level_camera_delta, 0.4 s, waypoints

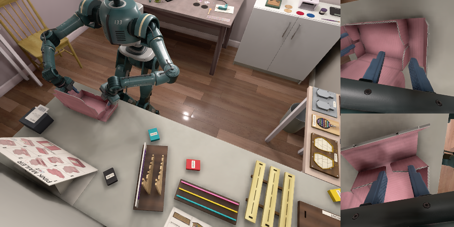R -614 917 758, 20 97 10, 37 -17 91, 39. L -371 846 659, -48 86 18, 61 47 -63, 45. Base. Camera 976, 0 83 56, 100 -1 0

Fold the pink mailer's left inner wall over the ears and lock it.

R498508499500500501501 L552528473516473492500 B500500500
